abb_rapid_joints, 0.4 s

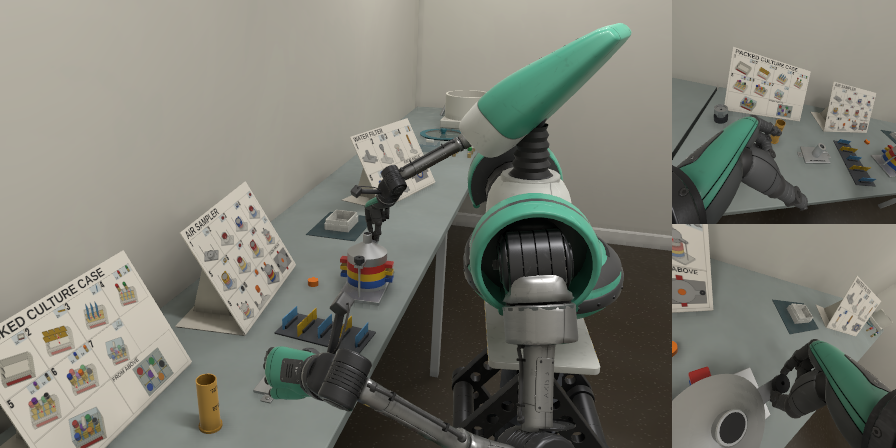R joints 24 106 -49 113 51 -58 97, 364 -561 130, -1 -1 -100, 48 -88 1, 16, tips 16 25 124, 15 68 125, 6 45 63, -10 43 56, -22 42 51. L joints -6 27 36 122 86 -86 21, 377 284 242, 0 -82 -57, -100 1 -1, 68, tips 15 9 124, 15 -103 125, 6 -44 74, -10 -40 66, -21 -39 60. Torso joints 348. Base. Camera 154 1136 828, 17 -92 -36, -98 -18 -1
T_ROB_R: MoveAbsJ [24.1,106.2,-48.9,113.3,50.9,-57.8,96.6], vmax, fine, tool0;
T_ROB_R: g_MoveTo 16.3;
T_ROB_R: Set_thumb [16.0,25.3,124.5];
T_ROB_R: Set_index [15.0,68.1,125.1];
T_ROB_R: Set_middle [6.4,45.1,63.0];
T_ROB_R: Set_ring [-10.4,42.6,56.0];
T_ROB_R: Set_little [-21.8,41.7,50.7];
T_ROB_L: MoveAbsJ [-6.3,26.6,35.7,122.0,85.9,-86.1,21.1], vmax, fine, tool0;
T_ROB_L: g_MoveTo 67.9;
T_ROB_L: Set_thumb [15.0,9.5,123.8];
T_ROB_L: Set_index [14.6,-103.0,124.5];
T_ROB_L: Set_middle [6.2,-43.8,73.9];
T_ROB_L: Set_ring [-10.1,-40.0,65.9];
T_ROB_L: Set_little [-21.2,-38.9,59.6];
Set_torso [348.0];
Set_base [0.0,0.0,0.0];

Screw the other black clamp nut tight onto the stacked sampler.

T_ROB_R: MoveAbsJ [17.2,117.0,-52.9,110.0,65.1,-18.6,55.8], vmax, fine, tool0;
T_ROB_R: g_MoveTo 20.0;
T_ROB_R: Set_thumb [16.0,22.4,124.5];
T_ROB_R: Set_index [15.0,70.3,125.1];
T_ROB_R: Set_middle [6.4,43.1,70.0];
T_ROB_R: Set_ring [-10.4,40.6,62.0];
T_ROB_R: Set_little [-20.8,39.7,55.8];
T_ROB_L: MoveAbsJ [-6.3,26.6,35.7,121.9,85.9,-86.1,21.0], vmax, fine, tool0;
T_ROB_L: g_MoveTo 67.6;
T_ROB_L: Set_thumb [14.9,9.6,124.1];
T_ROB_L: Set_index [14.6,-103.0,124.6];
T_ROB_L: Set_middle [6.2,-43.5,73.5];
T_ROB_L: Set_ring [-10.2,-40.1,65.7];
T_ROB_L: Set_little [-21.5,-38.7,59.7];
Set_base [-0.1,0.0,0.0];
